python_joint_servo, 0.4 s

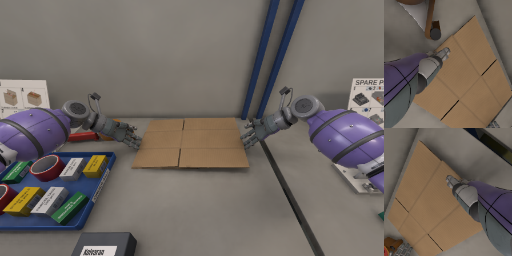R joints 78 44 -47 76 -86 69 -82, 606 -154 134, 7 97 -23, 33 -24 -91, 34, tips 56 104 74, 27 143 97, 4 162 89, -18 152 88. L joints 88 50 -69 65 119 -60 80, 610 209 112, 7 -98 -17, -34 -19 92, 33, tips 56 -104 75, 26 -143 96, 5 -160 92, -18 -148 94. Torso joints 433. Base. Head 2 40. Camera 168 2 506, 77 2 -64, 3 -100 0
right.servo_j([1.370, 0.764, -0.820, 1.321, -1.501, 1.204, -1.433])
right.gripper.move(0.034)
right.move_thumb(0.056, 0.104, 0.074)
right.move_index(0.027, 0.143, 0.097)
right.move_middle(0.004, 0.162, 0.089)
right.move_ring(-0.018, 0.152, 0.088)
left.servo_j([1.538, 0.878, -1.209, 1.132, 2.068, -1.051, 1.392])
left.gripper.move(0.033)
left.move_thumb(0.056, -0.104, 0.075)
left.move_index(0.026, -0.143, 0.096)
left.move_middle(0.005, -0.160, 0.092)
left.move_ring(-0.018, -0.148, 0.094)
torso.move(0.433)
base.move(0.000, 0.000, 0.000)
head.move(0.029, 0.698)

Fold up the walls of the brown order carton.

right.servo_j([1.355, 0.739, -0.804, 1.309, -1.458, 1.190, -1.458])
right.gripper.move(0.018)
right.move_middle(0.005, 0.146, 0.110)
right.move_ring(-0.016, 0.133, 0.109)
left.servo_j([1.500, 0.833, -1.177, 1.073, 2.147, -1.076, 1.316])
left.gripper.move(0.018)
left.move_middle(0.001, -0.146, 0.109)
left.move_ring(-0.017, -0.141, 0.102)
